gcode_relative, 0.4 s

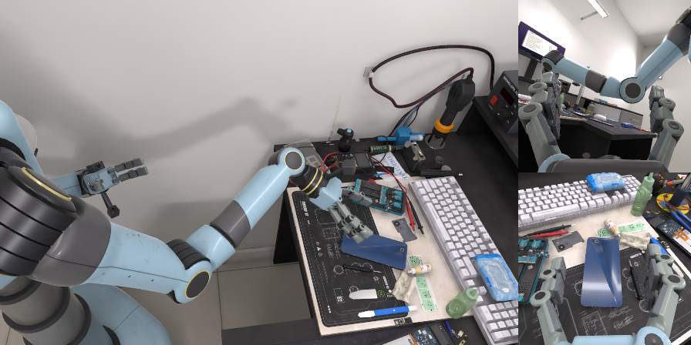R 564 -519 865, 26 -85 -46, -92 -36 14, 88. L 304 -1 871, 10 -76 64, -97 7 24, 98. Camera -21 -603 1656, 53 35 -77, 60 -80 5

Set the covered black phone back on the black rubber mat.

M2
